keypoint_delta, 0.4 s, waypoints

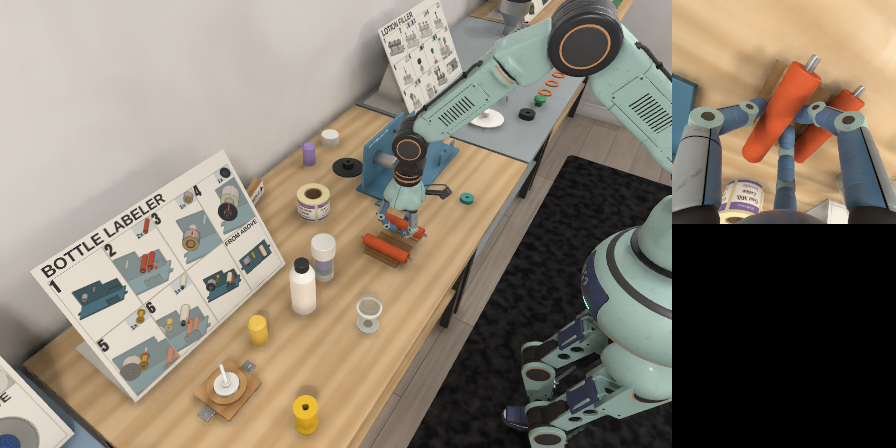R 162 799 832, 1 100 1, -58 2 -82, 24, tips 0 -27 146, 13 11 143, -13 11 143. Base. Camera 844, 1 69 73, 100 -1 0

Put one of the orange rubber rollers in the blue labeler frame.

R551493584554471546583491570t500513495i493493496m506493496 B500500500
